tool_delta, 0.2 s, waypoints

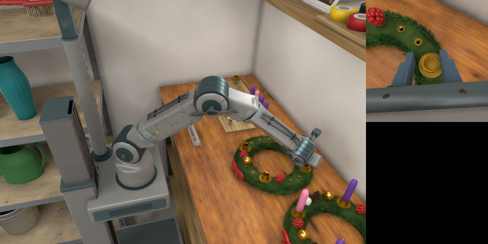R 465 822 806, 43 75 49, 75 1 -66, 37. Base. Camera 909, -1 61 79, 100 2 0

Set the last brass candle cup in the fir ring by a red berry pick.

R535469485501500500505 B500500500
